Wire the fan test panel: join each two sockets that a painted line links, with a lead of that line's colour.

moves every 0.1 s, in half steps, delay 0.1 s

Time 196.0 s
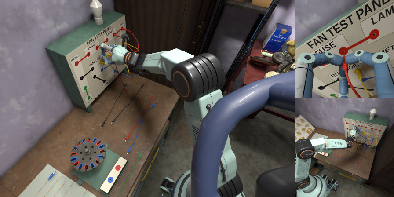C550 R450623431414508551532586540007t500489629i511503631m489503631e535573331

R495500505500494500500
R495500505500494500500
R492500503500492498500
R491500506m510495492
R489500508
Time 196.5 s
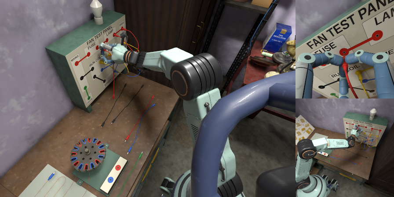C550 R448623432412509546531586542007t500489629i511503631m489503631e534575334

R487500506
R488500504
R492500503
Rm510496493
hold
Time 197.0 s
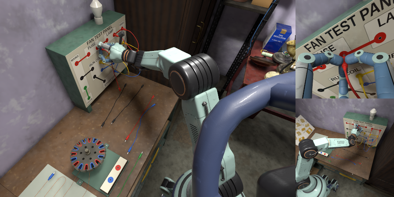C550 R446623433412509546531586542007t500488629i510503630m489503631e533576335

hold
hold
hold
hold
hold
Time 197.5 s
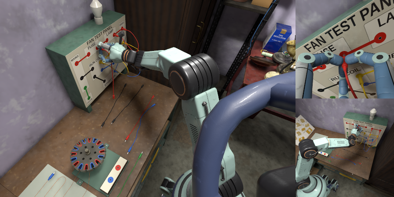C550 R446623433412509546531586542007t500488629i510503630m489503631e533576335

hold
hold
R494500503
R490500504
R489502506
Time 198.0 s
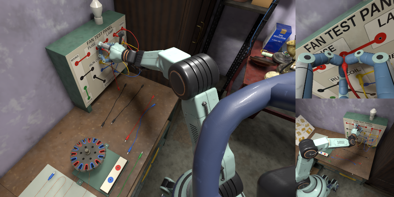C550 R446623433412509546531586542007t500488629i510503630m489503630e533576335

R489500506
R490500504
Ri491497495
hold
hold
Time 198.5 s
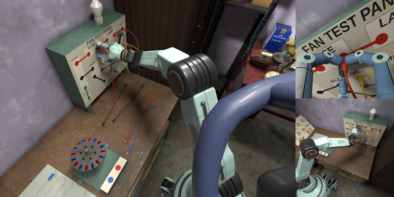C550 R445623434412509546531586542007t500488629i510503630m489502630e533577336

hold
hold
hold
hold
hold
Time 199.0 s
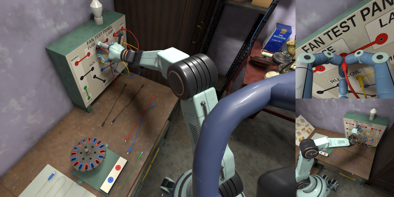C550 R445623434412509546531586542007t500488629i510503630m489502630e533577336

Ri492497495
R498500500
hold
Rt500503498
R498500500
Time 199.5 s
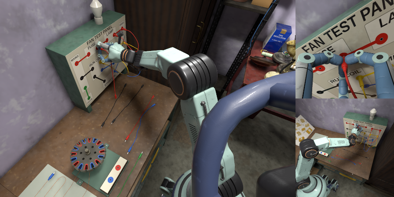C550 R445623433412509546531586542007t500488629i510503630m489502630e533577336

hold
R500500500
hold
hold
Rm510497494
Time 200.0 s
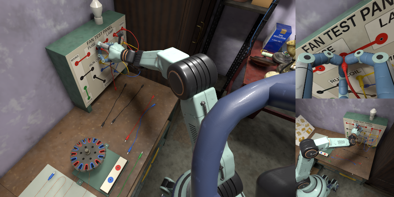C550 R445623433412509546531586542007t500488629i510503630m489502630e533577336

R498500500t500502498i495498497m507498496
R496500501t500501499i499499499m502499499
Rt500498500i501501500m499501500
R496498501i502501500m498501500
hold
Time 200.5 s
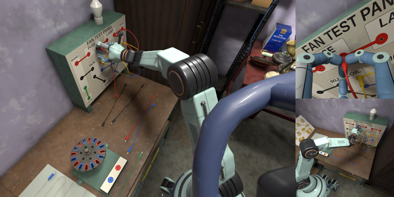C550 R445623433412509546531586542010t500486629i512504630m488503630e533577336

Rt500500501
R502502498501500504500t500501500
R509502494504500510500
R517502491506500511500t500498503i500503502m501504502
R522500488506500511500t500500502i497502500m503502500
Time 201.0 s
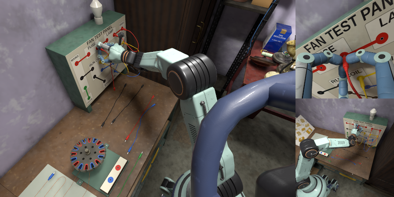C550 R446623432411504546526586544011t500486630i513505631m487504631e533577336

R521500491506500511500t500499503i500503502m500503502
R511500494
Rt500499501
hold
R500500500t500505500i496498500m504498500
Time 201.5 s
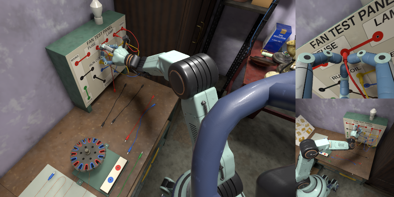C550 R449623431411498546522586546013t500485633i512507632m487507633e533577336

hold
Rt500505500i496497500m505498500
Rt500505500i496497500m501500500
Rt500505500i500500499
Rt500501499i497499498m503498498
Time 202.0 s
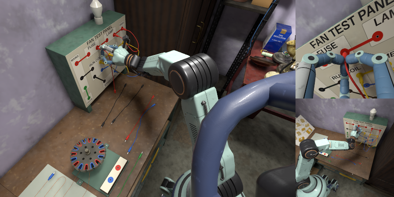C550 R449623431411498546522586546005t500492633i509506634m490506634e533577336

Rt500510491i485491486m516490486
Rt500517483i475486474m526485473
R498500502i476486475
R494500503t500516485i477487477m524486476
R489500506t500518484i475486475m526485473
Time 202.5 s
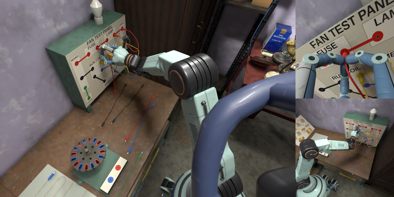C550 R449623431411498546522586546005t500492633i510505633m489506633e533577336

R485500509t500520481i473485471m528484469
R481500509t500522479i471484467m530483465
R477500510i471484466
R476502512t500522479i471483466
R476502512
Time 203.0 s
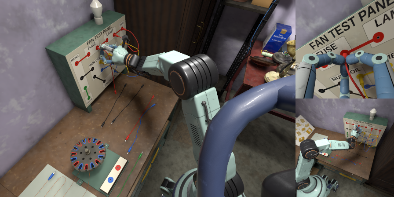C550 R447622432411498546522586546005t500492632i510506633m489506633e532578337

R482504511
R482504511
hold
hold
R491502506t500516487i478488480m523487480
R500500500t500504497i494496496m507496496
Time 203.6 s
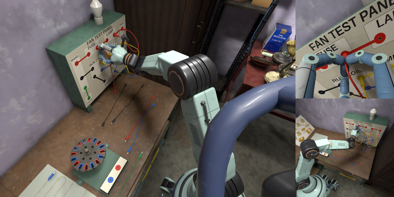C550 R447622432411498546522586546005t500492633i510506633m489506633e533578337

R502500500t500498500i501501500m499500500
R500500500t500496500i503502500m497502500
Rt500492500i506504500m494504500
Rt500492500m494504500
Rm497502500
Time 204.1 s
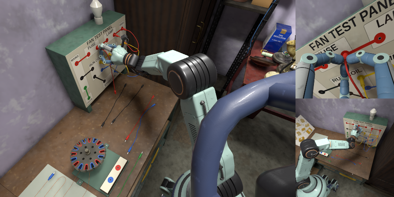C550 R447622432411498546522586546014t500486633i513508633m486508633e533577336

Ri501501500
hold
R504500497t500496500i503502500m497502500
R528498485498504498500
R556498471493508497500
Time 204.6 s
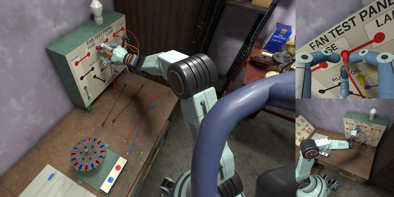C550 R450622431412499547523586545024t500480633i517510633m482510633e534576335

R580500456491510495500
R593506448487512494500
R595516448471518497500
R585528452454524502500
R570538456444528505500
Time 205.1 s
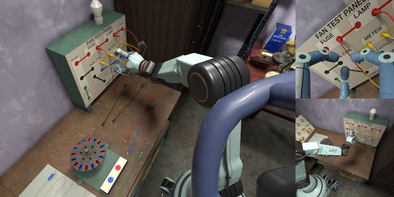C550 R473626418420512558529593521027t500479633i518511633m481511633e544564318

R559544462441532510500
R549550468439534512500
R542554471441534512500
R531556477443534513500
R517560483443536513500
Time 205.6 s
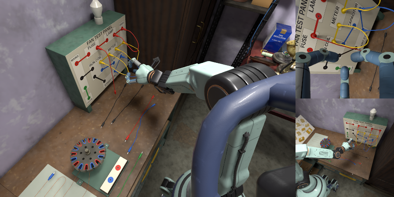C550 R487641410436539566515591461027t500479633i518511633m481511633e548560306

R500566490445538513500
R484568499447540513500
R465566508450542514500
R452564516452546516500
R443566522456548515500
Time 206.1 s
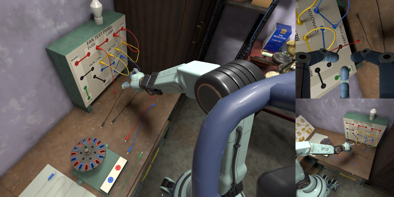C550 R481659411454563562481561423027t500479633i518511633m481511633e541564314

R436570521460550513500
R433576523463554512500
R432578529469554511500
R443576536481542507500
R455572536488526504500
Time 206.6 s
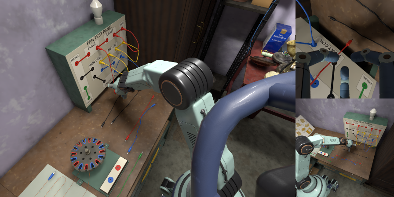C550 R465680418474578557440533427027t500479633i518511633m481511633e523578329

R469560533494512501500
R481548532
R493526519
hold
hold
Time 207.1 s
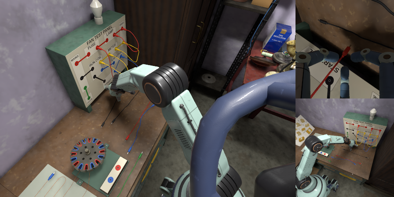C550 R460691424477580556436531430027t500479633i518511633m481511633e517587337

hold
R495512507499500496500
R490524516499500492500
R489528518501500492500
R491528518501500492500
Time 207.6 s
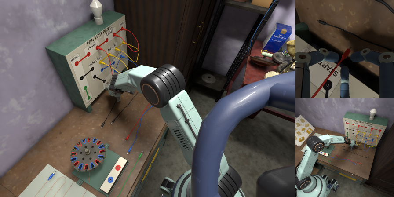C550 R458695427481581555437533430027t500479633i518511633m481511633e514591339

R494522513
R496516511
hold
hold
Rt500506500i495497500m505497500
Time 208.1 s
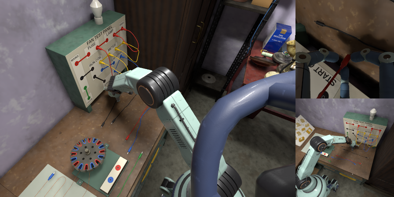C550 R458698429482581556438534430027t500479633i518511633m481511633e512595341

R500500500
hold
Rt500504500i495497499m505497499
Rt500503500i495497499m505497499
Rt500504500i495497500m505497500
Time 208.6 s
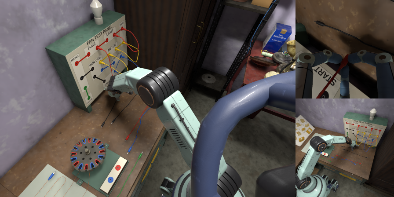C550 R458698429482581556438534430012t500486633i512507633m488507632e512595342

Rt500504500i496497500m504498500
Rt500500499i499500499m501500499
Rt500503497i496498496m505497496
Rt500506495i492495492m508494492
Rt500508495i490494492m511493492
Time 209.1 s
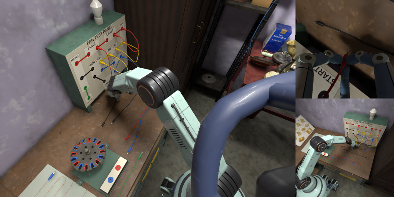C550 R458698429482581556438534430007t500488632i509505632m490506632e512595341

Rm510494493
hold
Rt500506496m509494493
hold
R502496500
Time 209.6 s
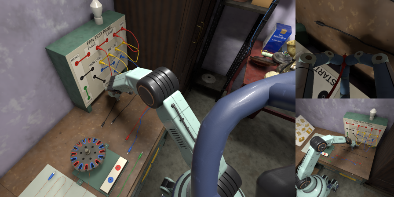C550 R458698429482581556438534430006t500488632i508505631m490506632e512595341

R511476494
R526454486502496500500
R543436477508482499500
R554424471512470498500
R563420463516462499500
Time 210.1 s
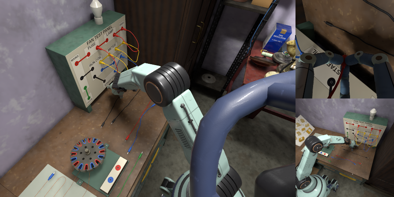C550 R466685425476578557447539424006t500488631i508505631m490506632e521582334

R568424458520458501500
R572422458526454500500
R571422464534452498500
R561422478544454495500
R552420494549454492500i492496494m509493492
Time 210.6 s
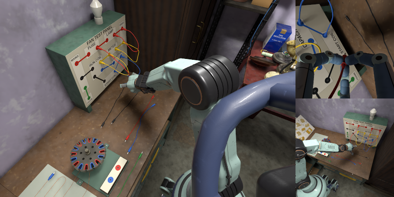C550 R484663415451561562481562424006t500488631i508505631m490506632e540566318

R542418509551456490500
R533420519553458489500
R519422531557460489500
R507428541557462491500
R490432552557462491500
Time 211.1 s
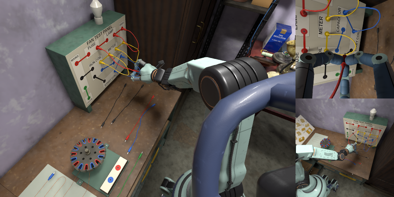C550 R491641421431534564513592464006t500488631i508505631m490506632e547563316

R475440561557462491500
R460450565556462493500
R448456567552464496500
R434464568543472501500
R423470563531478505500
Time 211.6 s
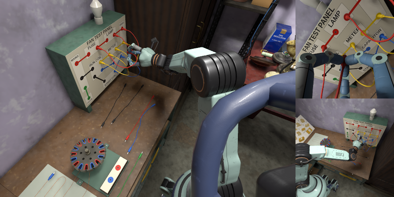C550 R478626438413511549522596517006t500488631i508505631m490506632e544572335

R421482551519484505500
R426492541513490506500
R440498530509494505500t500507496i491495493m510494493
R453500524507494505500
R474500514
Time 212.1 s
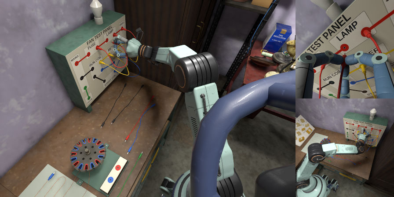C550 R460623448408502540516594532006t500488631i508505631m490506632e538584348

R491500506
hold
Rt500505498i494496496m507495496
hold
Rm507495495
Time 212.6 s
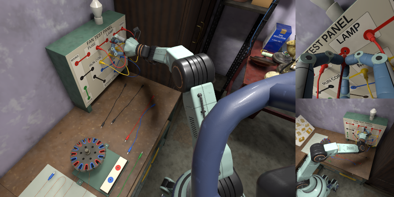C550 R459623448408501540515594532006t500488632i509505632m490506632e538585349

R498500502502498498500t500505497
R496500503501494496500
R493500505
R489500506
R487500506
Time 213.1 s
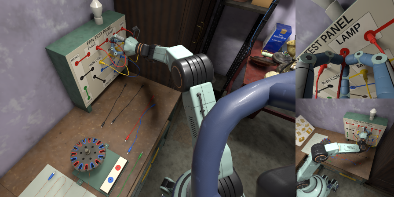C550 R458623449407503537516593533006t500488632i509505632m490506632e537586350

R489500506
hold
Rt500506496i492496494m508494494
Rt500507496i491495493m510494493
Rt500508496i490494493
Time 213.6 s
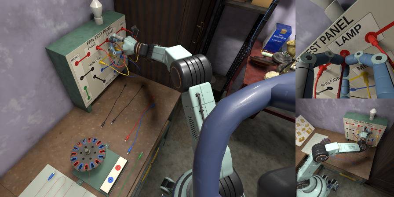C550 R457623450407502537516593533006t500488632i508505632m490506632e537587350

Rt500510494i488493490m513492490
R490502504t500515489i481489482m520488482
R487502506t500518486i478487477m523486477
R483502507
R481502509i477487477
R481502509
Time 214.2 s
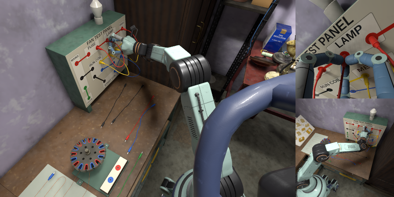C550 R456623451407502537516593533006t500489631i508505632m490506632e536588351

R477502510
R474502512
R472502513
hold
R483502507
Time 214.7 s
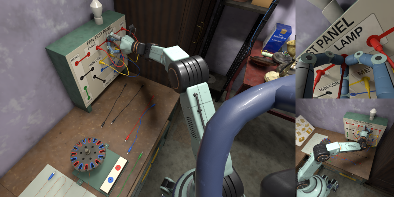C550 R454623452407502537516593533006t500489631i508505631m489506632e535589352

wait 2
R492502503t500516488i480488481m523487480
R500502500t500507494i490494491m513493490
R500502498t500497499i502501499m500500498
R500500498t500494501i507504501m495503500
Rt500493502i508505502m494504502
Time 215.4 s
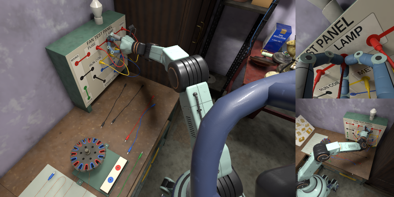C550 R454623451407502537516593533007t500487631i509504631m489506631e535589352

Ri508505502m494503502
Rt500498501i506504502m498501501
R506500501500502500500t500497500i508505501m497502500
R532502497496506499500i507505501
R563502488491510497500i506504500
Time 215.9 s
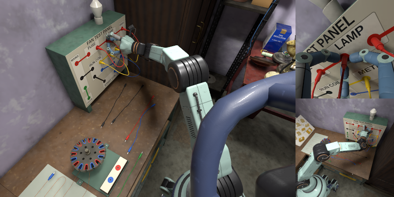C550 R455623451408503538516593532024t500480633i518511633m483510633e536587350

R592502481489514496500i504502500
R612502476487518494500i500499500
R616502463487518494500i497497500
R613504449487518494500i496497500
R601512435485516494500
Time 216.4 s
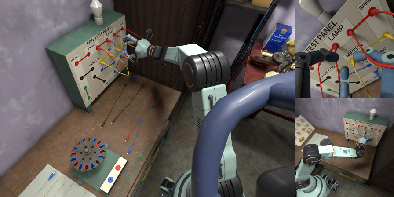C550 R482624445415511551524595519028t500479633i521512633m482511633e547573337

R585524423481514495500
R553544412480508491500
R525560403479500485500
R504570398485490470500
R491574398490482453500
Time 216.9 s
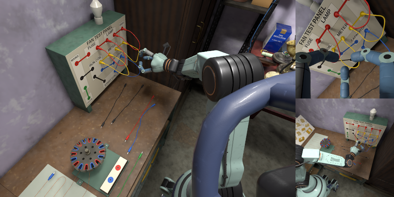C550 R498635422421527554534594502027t500479633i519511633m482511633e550563319

R486574401497474444500
R486574401502466441500
R487570407505460442500
R487568409505454444500
R487568411506448450500
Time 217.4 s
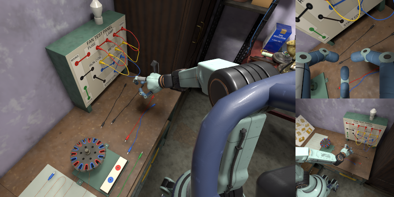C550 R496656395432565535573566519027t500479633i519511633m482511633e549560307

R488566415505444457500
R488566417502442461500
R488566415498440464500
R488566417493438467500
R488568415491436467500
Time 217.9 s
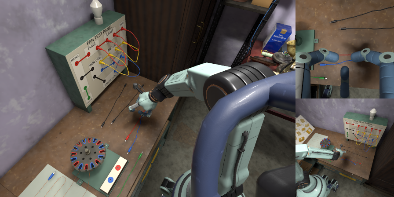C550 R493675371451587506571535561027t500479633i519511633m482511633e545562310

R488572413489438469500
R488576413486444474500
R485578423482460479500
R486576441481478485500
R490566463484488490500
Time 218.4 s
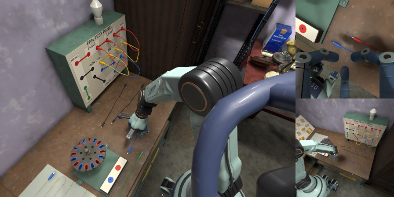C550 R490696348478595477543530585027t500479633i519511633m482511633e532569320

R492554477489494492500
R494530489493498497500
R497510496
R500500500500500500500
hold
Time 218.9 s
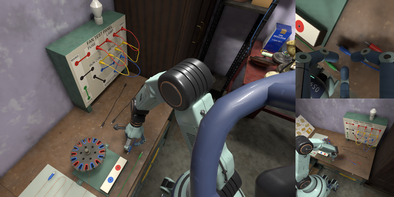C550 R489705344484594469541535584027t500479633i519511633m482511633e526574325

hold
R497512494
R492526489
R490534487
R490534487
